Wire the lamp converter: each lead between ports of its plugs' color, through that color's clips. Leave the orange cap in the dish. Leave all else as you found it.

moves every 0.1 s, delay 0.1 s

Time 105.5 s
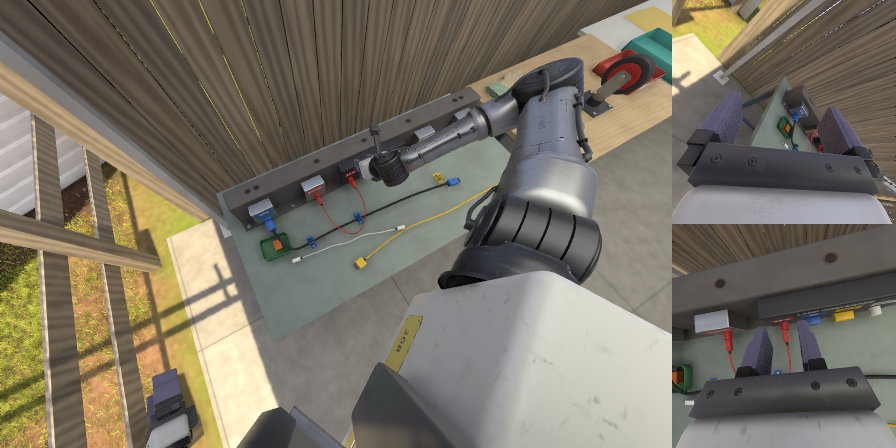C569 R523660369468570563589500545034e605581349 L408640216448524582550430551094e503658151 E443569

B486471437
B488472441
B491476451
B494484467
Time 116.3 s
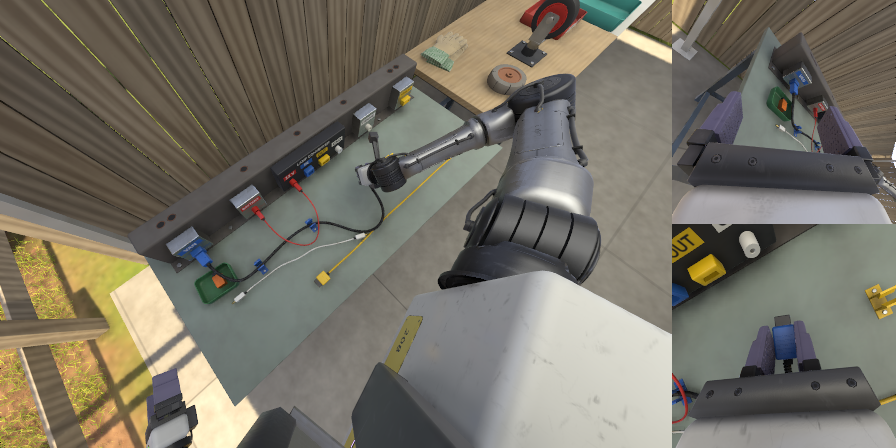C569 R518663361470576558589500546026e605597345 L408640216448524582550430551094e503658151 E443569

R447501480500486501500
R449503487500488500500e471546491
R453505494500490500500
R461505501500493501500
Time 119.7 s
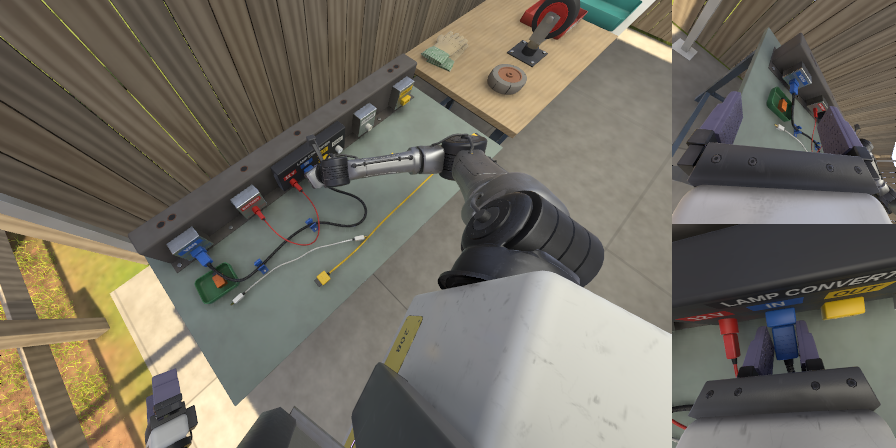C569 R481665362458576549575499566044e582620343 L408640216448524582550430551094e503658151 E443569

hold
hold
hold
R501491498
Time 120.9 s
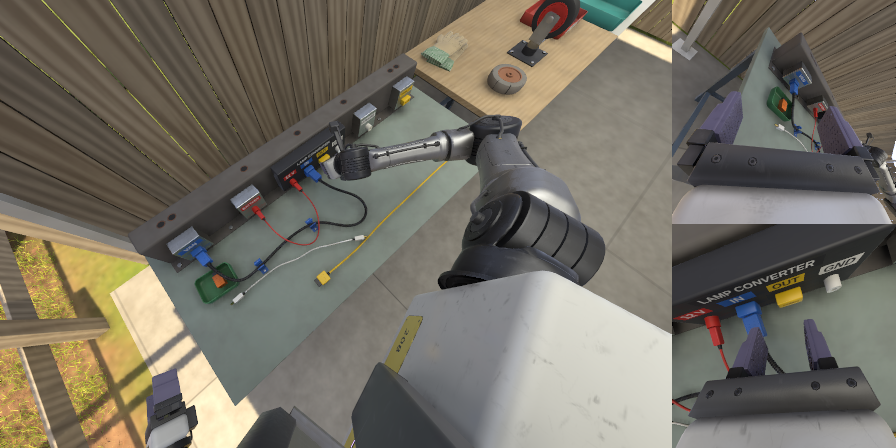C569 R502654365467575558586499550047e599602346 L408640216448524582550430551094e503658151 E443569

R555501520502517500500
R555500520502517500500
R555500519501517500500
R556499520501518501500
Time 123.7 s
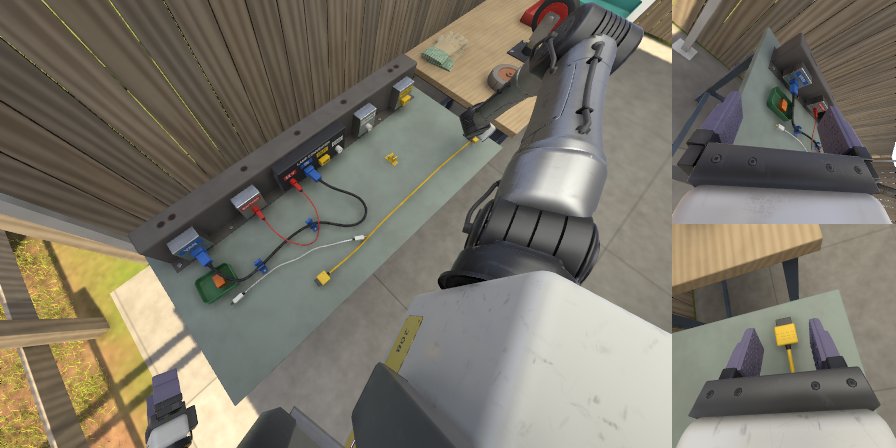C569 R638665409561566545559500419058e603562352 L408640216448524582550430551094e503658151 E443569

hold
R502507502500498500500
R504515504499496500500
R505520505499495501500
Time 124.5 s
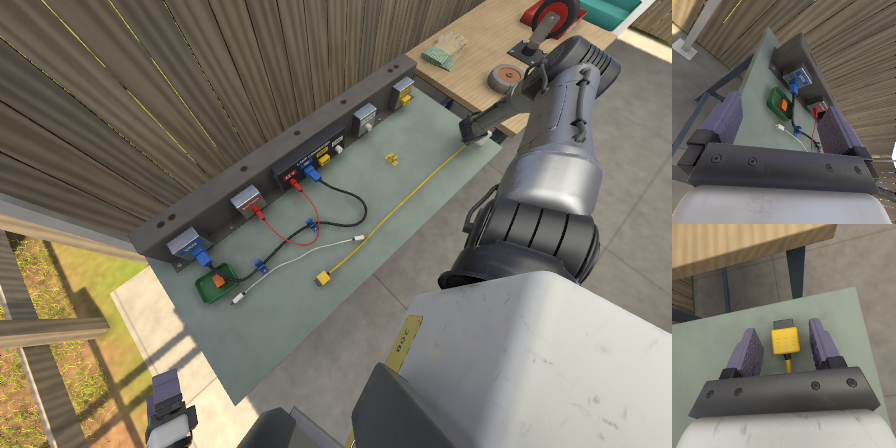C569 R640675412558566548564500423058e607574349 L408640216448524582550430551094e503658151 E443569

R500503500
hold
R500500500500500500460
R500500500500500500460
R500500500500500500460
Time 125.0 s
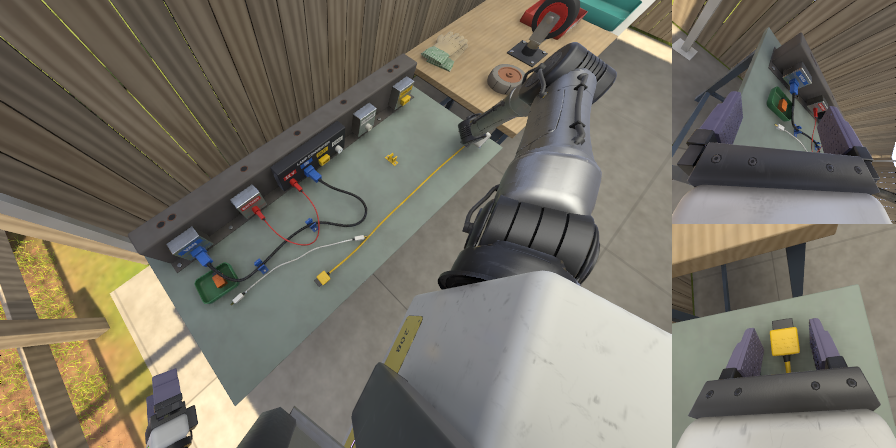C569 R640676412558566548564500423054e607575349 L408640216448524582550430551094e503658151 E443569

hold
R500500500500500500460
R500500500500500500460
hold
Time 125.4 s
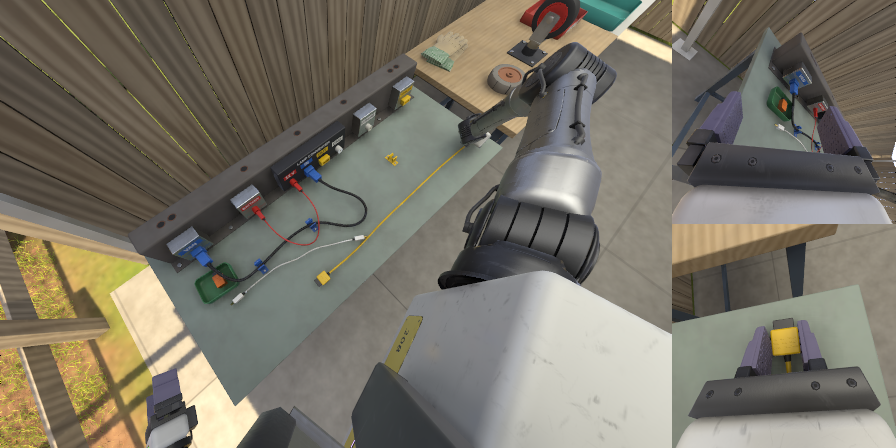C569 R640676412558566548564500423033e607575349 L408640216448524582550430551094e503658151 E443569

hold
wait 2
R500487500
R500473501
R499463502500499500500
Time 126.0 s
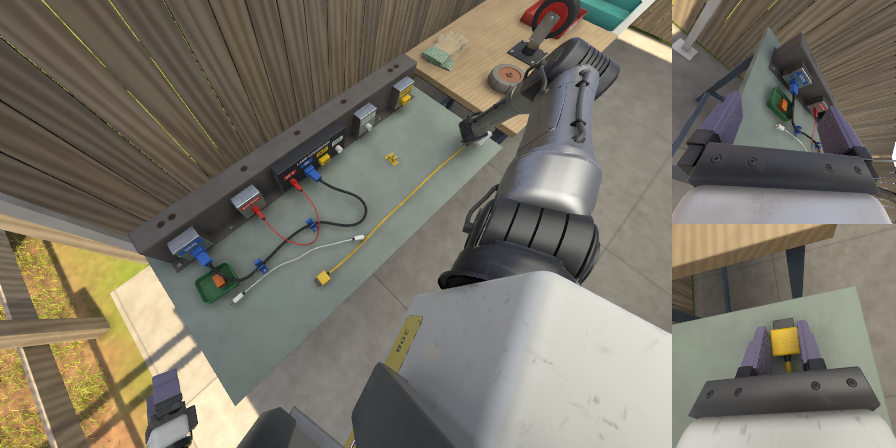C569 R640671412558566548564500423033e605569350 L408640216448524582550430551094e503658151 E443569

R497462502499497500500
R491466502499493500500
R485472504499489501500
R479482506498485502500
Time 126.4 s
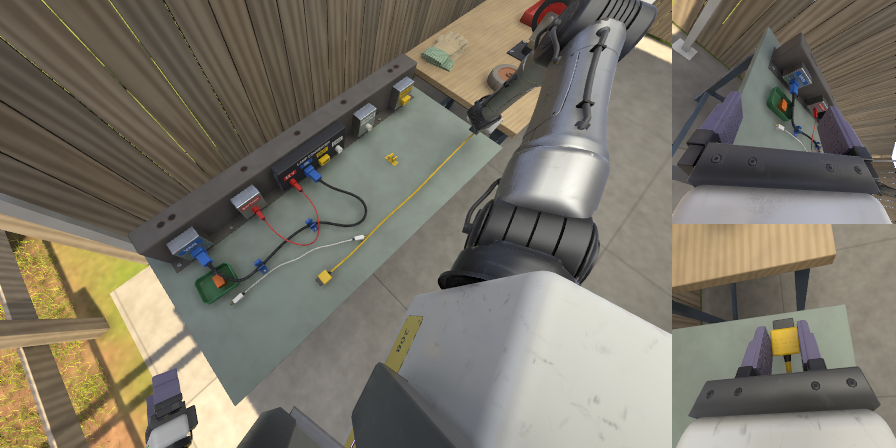C569 R637657413552567553571500430033e600554352 L408640216448524582550430551094e503658151 E443569

R476489507496482503500
R474496507495481504500
R474498508494481504500
R475501507493481504500
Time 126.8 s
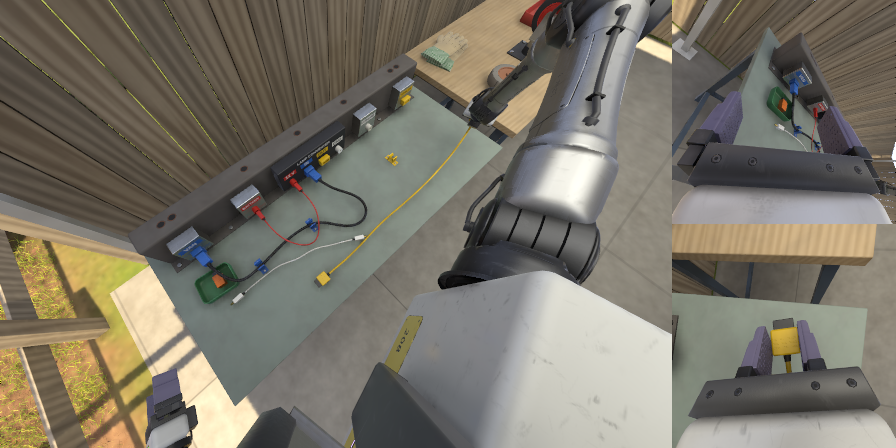C569 R626654416534573559587500451033e600548351 L408640216448524582550430551094e503658151 E443569

R475501507492482504500
R475501507491482504500
R476501508491482503500
R477501508490482502500
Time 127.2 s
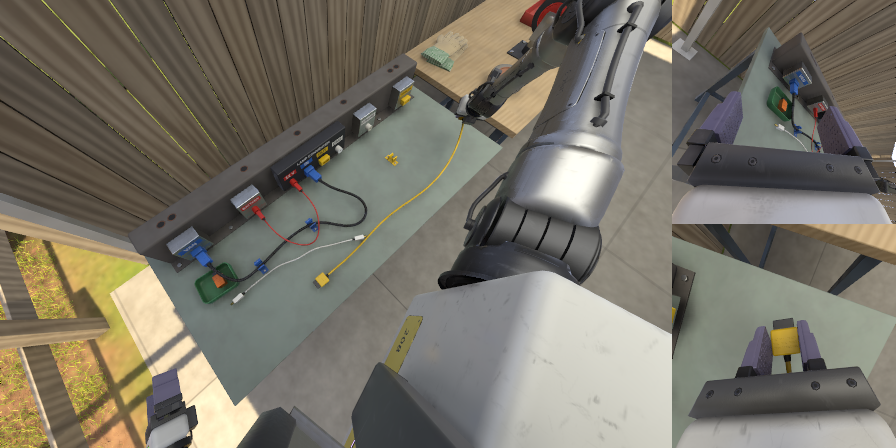C569 R616654419515581556597500475033e601547350 L408640216448524582550430551094e503658151 E443569

R477501507490482502500
R477500508491482501500
R477501508492482501500
R477501509493482500500
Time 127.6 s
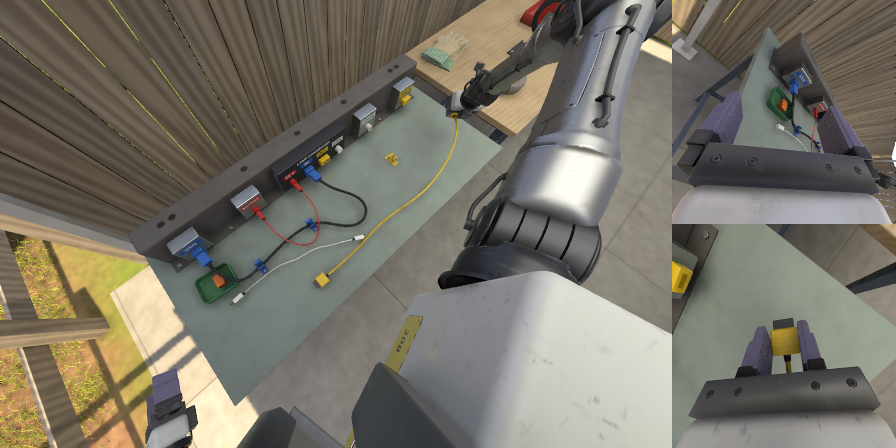C569 R606655423499589546600500504033e600549351 L408640216448524582550430551094e503658151 E443569

R477501509494481500500
R477500510497481499500
R477500512499481500500
R479501512503482502500
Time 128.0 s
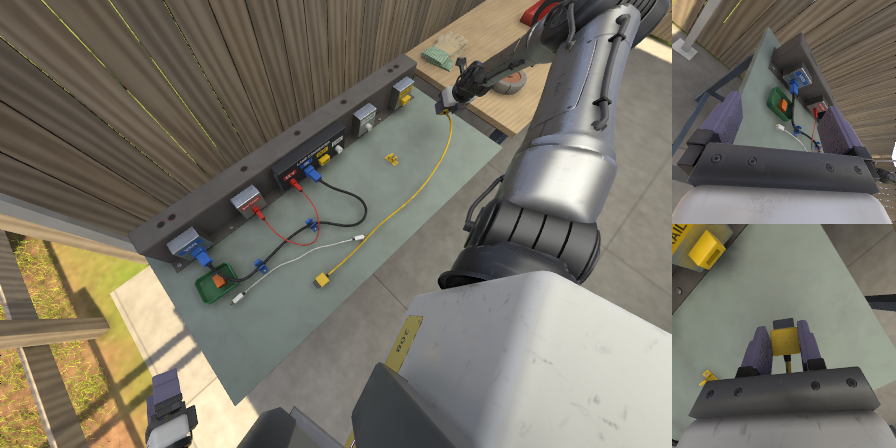C569 R597655426489591540596499527033e600553352 L408640216448524582550430551094e503658151 E443569

R481501512507483503500
R482503512511485505500
R484505512513487507500e512522495
R486508510514489508500e509524497
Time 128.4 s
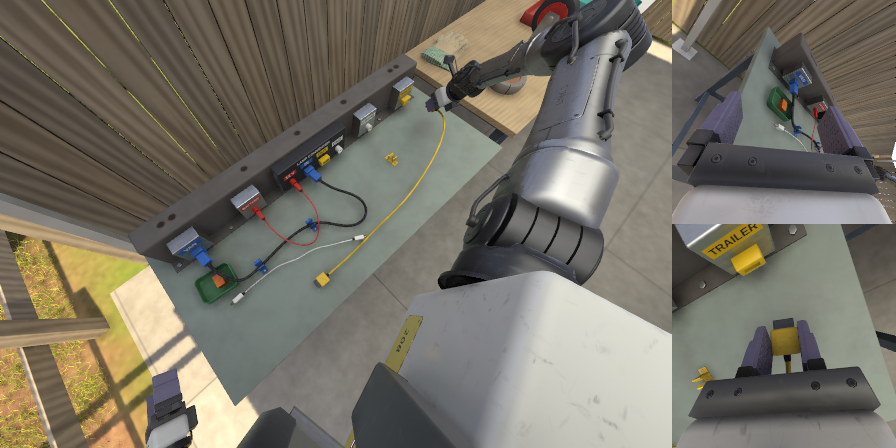C569 R590656431473584548588501548033e605561350 L408640216448524582550430551094e503658151 E443569

R488509510514490508500
R486512511512489508500
R485515513511488508500
R485514514509490506500
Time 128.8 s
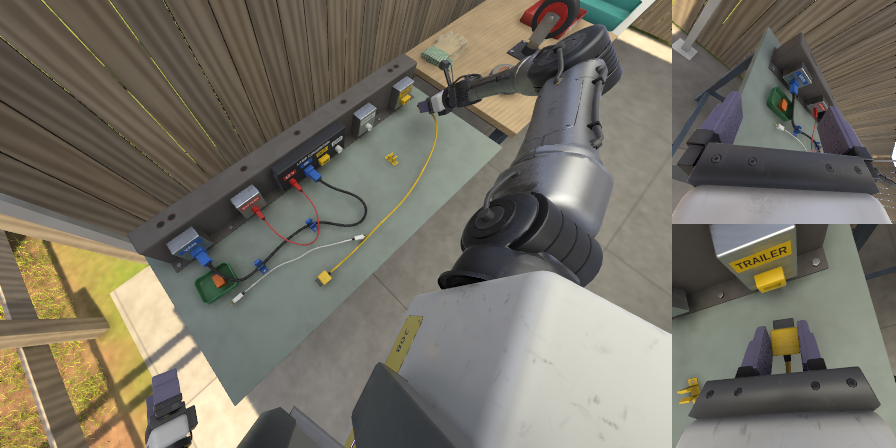C569 R584661436456570556579501561033e605573350 L408640216448524582550430551094e503658151 E443569

R485511514506492503500
R487506512
R490502510501498501500
R495499507
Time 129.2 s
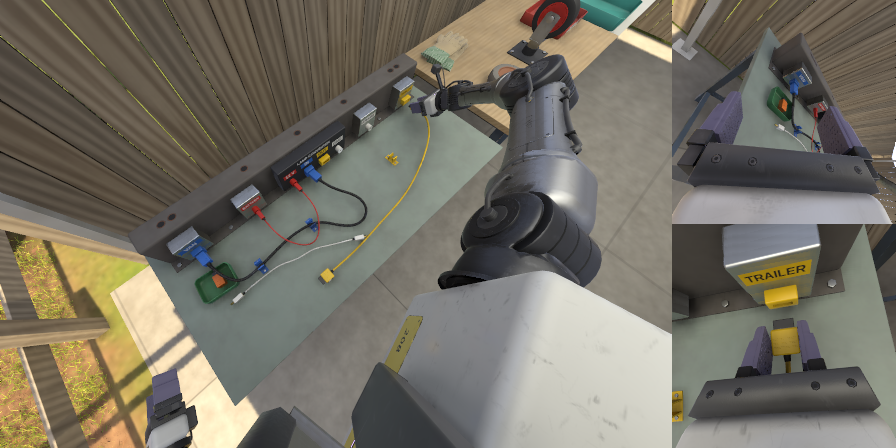C569 R579664441450566556575500567033e601583351 L408640216448524582550430551094e503658151 E443569

R499500503500500500500
hold
R500500500
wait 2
R498500503499499499500
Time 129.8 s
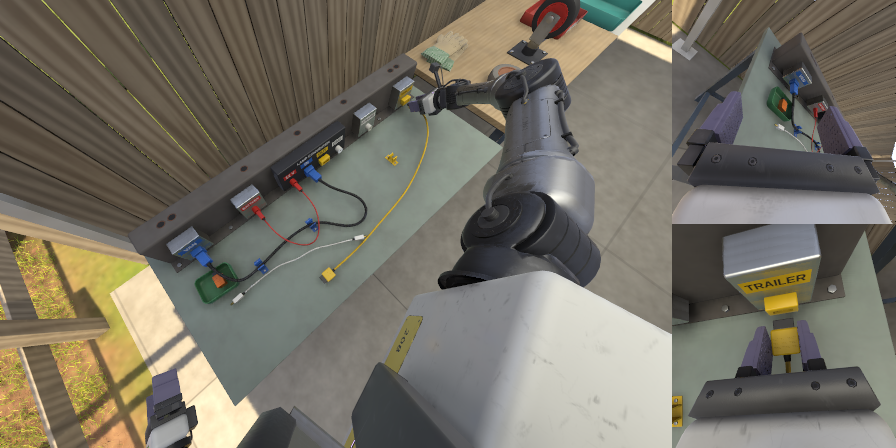C569 R579664442450566556575500567033e600583352 L408640216448524582550430551094e503658151 E443569

R496500506498499499500
R493500509
R492500510499500499500
R490500511
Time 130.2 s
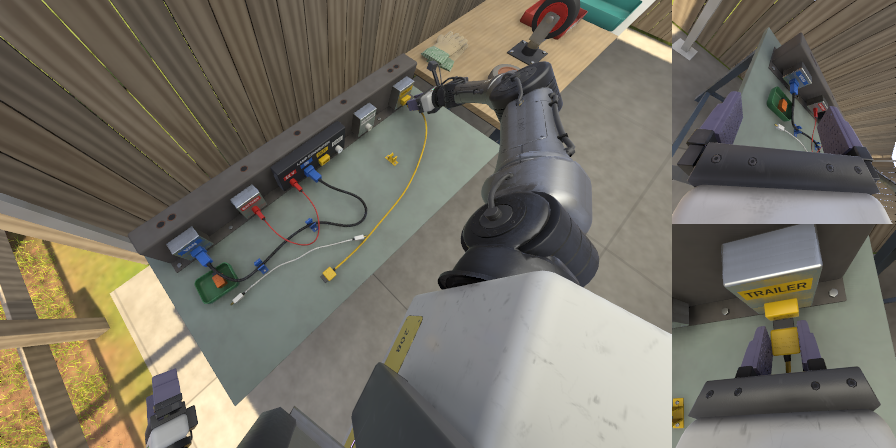C569 R577665444450567554574500567033e596587353 L408640216448524582550430551094e503658151 E443569

R489500512
R487500514
R485500517
R487499515
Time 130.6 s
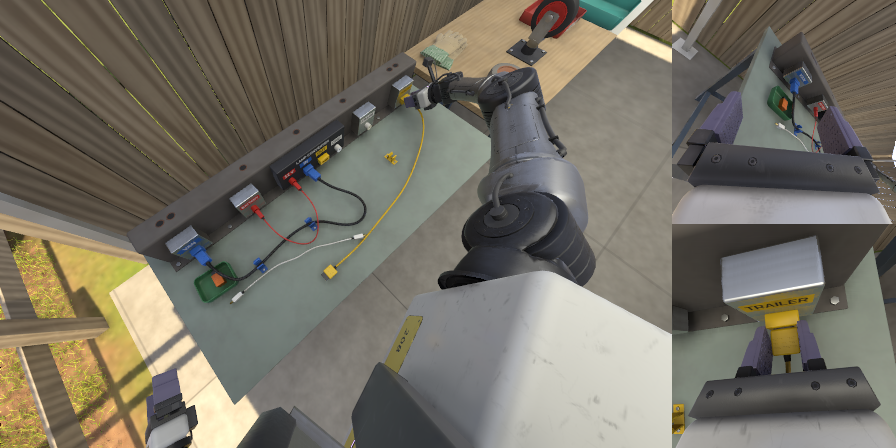C569 R574665447451569553574501568033e592589354 L408640216448524582550430552094e503657152 E443569

R488499514
R492499510
R496499506
R499499502
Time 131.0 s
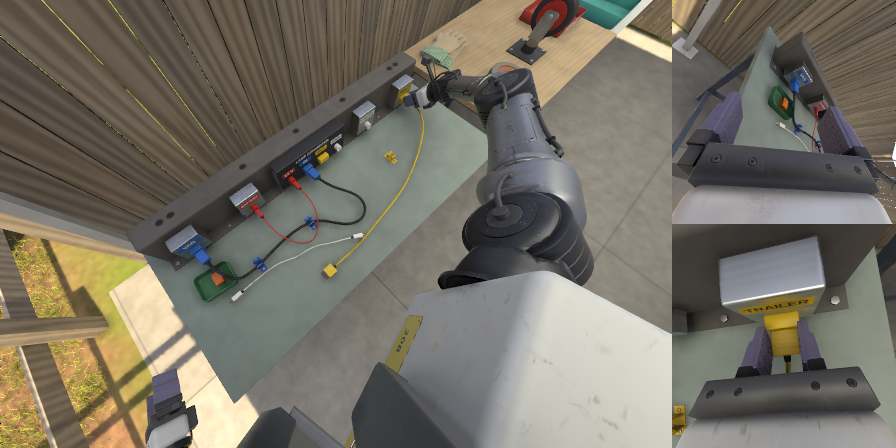C569 R575665447451570553574501567033e593589354 L408640216448524582550430552094e503658151 E443569

R501499498
R501498498
hold
hold
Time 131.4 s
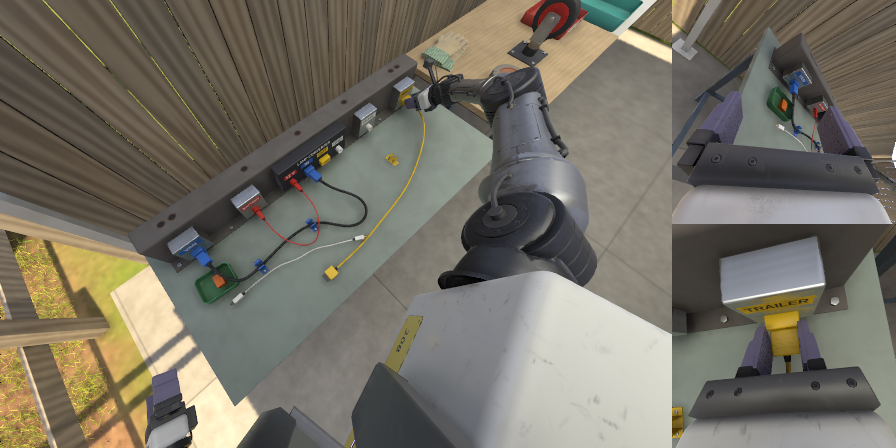C569 R575665446451568554574500567033e595588353 L408640216448524582550430551094e503658151 E443569

R500498499500500501521
R500498499
R500498499
hold
hold
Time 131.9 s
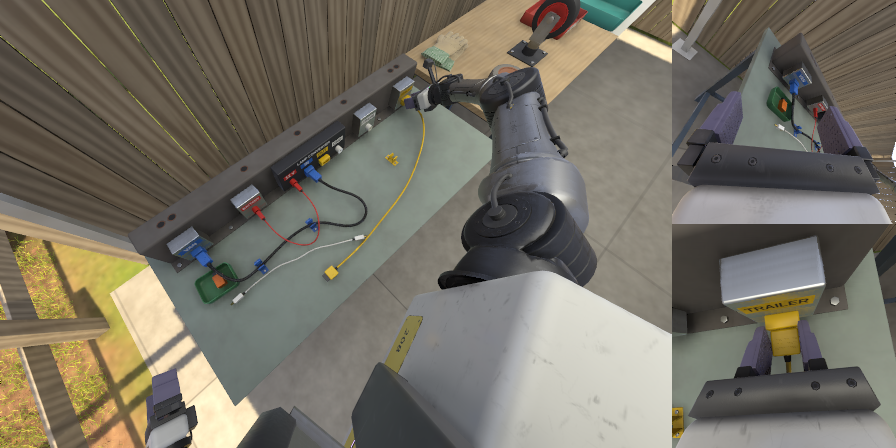C569 R575664446451568554574500567048e595588353 L408640216448524582550430551094e503658151 E443569

hold
hold
hold
R501491499
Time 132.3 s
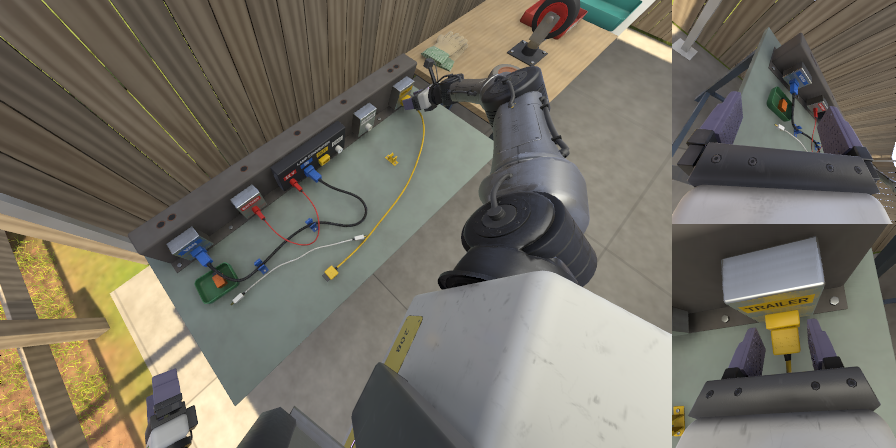C569 R575664446451568554574500567054e595588353 L408640216448524582550430551094e503658151 E443569

R503482497500499500500
R505475493500497500500
R505476488500495500500
R503482483500491500500
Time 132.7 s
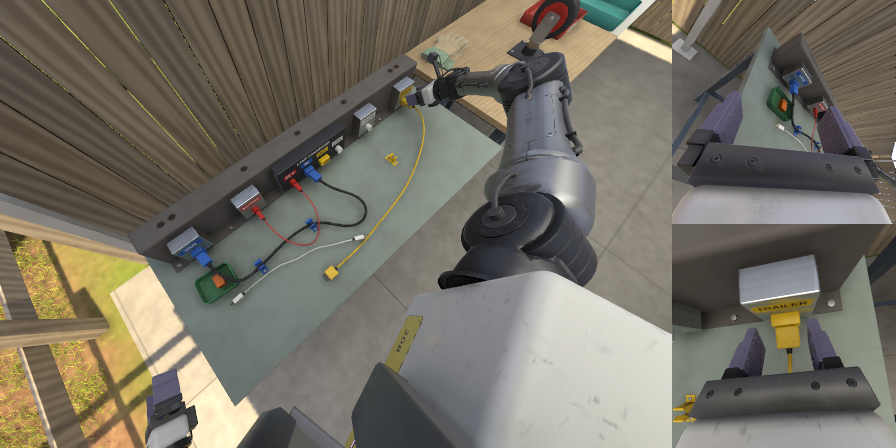C569 R577655442448568552571500571054e601578352 L408640216448524582550430551094e503658151 E443569

R500491479500487500500
R498497476500483500500
R497500475500481500479
R497501474500480500500
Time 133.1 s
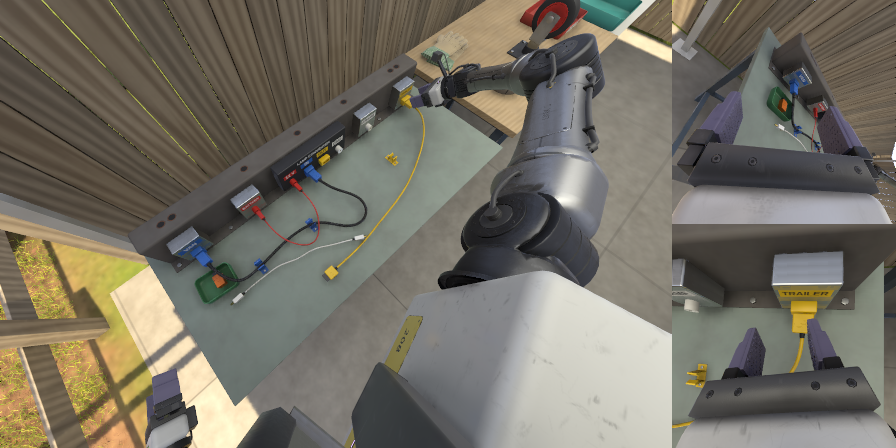C569 R576653434439568540555500584054e605572350 L408640216448524582550430551094e503658151 E443569

R497501474500481500500
R498500474500481500500
R497500474499480500500
R497501473499480499500
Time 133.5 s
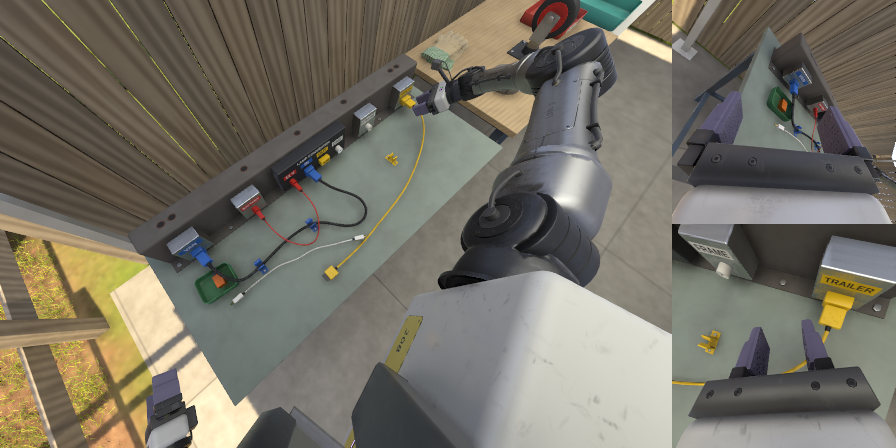C569 R575654423430568522529500596033e606570350 L408640216448524582550430551094e503658151 E443569

R497501474500481499500
R498500474500481500500
R499500474500480500500
R499500473500480500500
